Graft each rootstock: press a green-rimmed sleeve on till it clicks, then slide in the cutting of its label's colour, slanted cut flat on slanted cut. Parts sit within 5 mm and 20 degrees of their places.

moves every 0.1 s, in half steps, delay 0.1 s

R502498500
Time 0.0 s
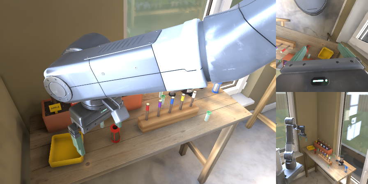C540 R481604325500600500432500427110e550498286

B504499500
B516497500
B531495500
B544493500
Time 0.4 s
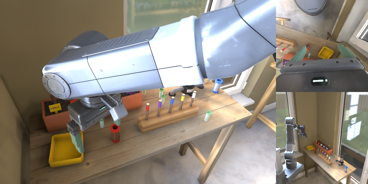C540 R479603328500600500432500427110e549498288

B553491500
B557490500
B555490500
R502500500 B549491500
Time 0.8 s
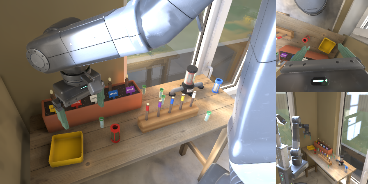C540 R464604347500600500432500427110e535498306

B540493500
B527496500
B512498500
hold
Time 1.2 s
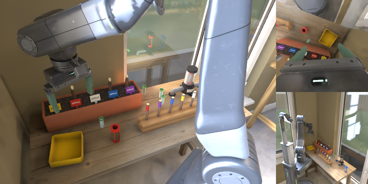C540 R454604360500600500432500427110e525498320

hold
hold
hold
hold
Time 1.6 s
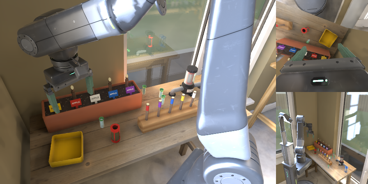C540 R455604359500600500432500427110e524498320

hold
hold
R506512509500502500500
R510530522500506502500
R515556542503512503500
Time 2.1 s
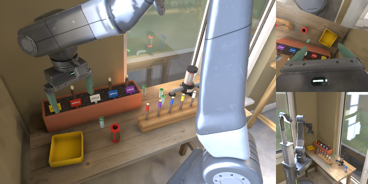C540 R455605360500600500432500427110e524498321

R520576557505518503500
R525592566505524505500
R527598574508528506460
R527600576508530506460
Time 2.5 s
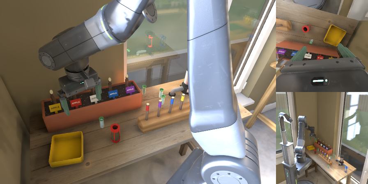C540 R459621371498600502423500436110e516502328

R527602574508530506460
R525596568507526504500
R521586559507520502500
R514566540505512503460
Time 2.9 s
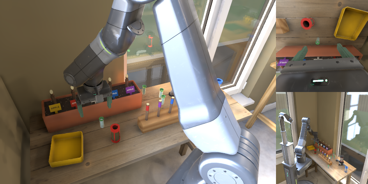C540 R464643387495600508411500454093e505511341

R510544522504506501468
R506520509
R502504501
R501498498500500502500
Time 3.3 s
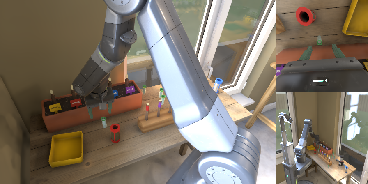C540 R466653393496599511408500460064e500517348

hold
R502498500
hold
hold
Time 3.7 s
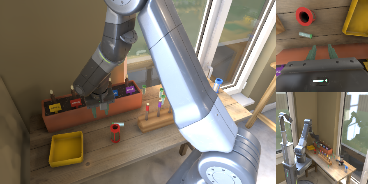C540 R466653393495599511409500460039e500517347

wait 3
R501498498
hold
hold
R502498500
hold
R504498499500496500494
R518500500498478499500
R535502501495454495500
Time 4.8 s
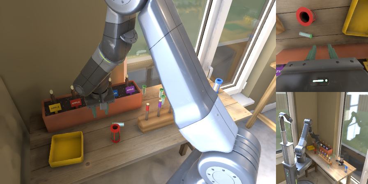C540 R466653393495599511409500459039e500517347

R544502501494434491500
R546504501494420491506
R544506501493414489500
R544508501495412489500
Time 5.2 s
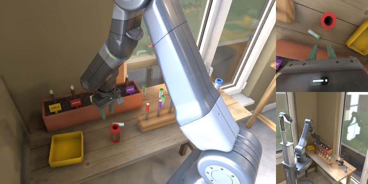C540 R474654393496600505436501423033e503516351

R546512503499412488500
R548518502501418487494
R538528503500446492500
R525532502501474496500
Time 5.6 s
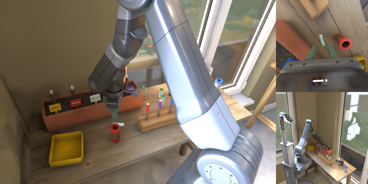C540 R484657394503600502495502400039e504517354

R515522500
hold
hold
hold
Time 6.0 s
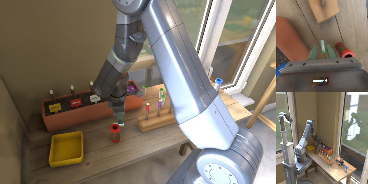C540 R488661395505600503507503400033e503520357

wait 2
R501512498500498500500
R501526496
R499536496
R500536498500500500494
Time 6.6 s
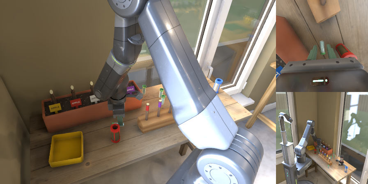C540 R488665394505600503508502400033e501522358

R502530500
R502522500
hold
hold
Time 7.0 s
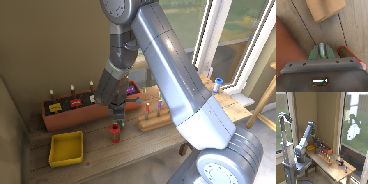C540 R488672394505600503508502400027e497527361

hold
R501500498500500502481
hold
hold
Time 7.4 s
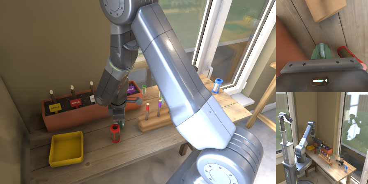C540 R487671394504600503508503400017e497527361

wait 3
R502482500
R502460500
R500430502500500502500
R500410506500500506500
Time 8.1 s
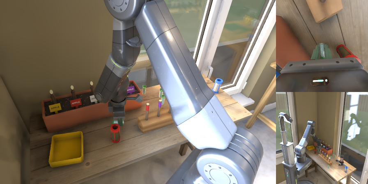C540 R488666394504600503508503400016e499524359

R500404516496502526500
R499412527495502547500
R498426533495504555500
R497438538495504555500
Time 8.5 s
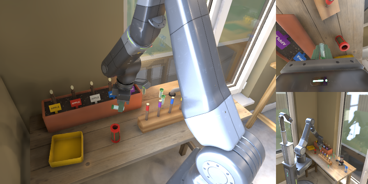C540 R487646399480598501506502400016e516511353

R498448540496504557500
R499454544498504556500
R499458546498502558500
R499460548498502558500
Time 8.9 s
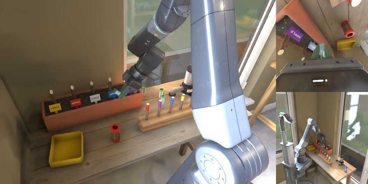C540 R487636408443582500502501400016e532507359

R502462551498504558500
R504464550500504558500
R507464554500504558500
R508462558500504558500
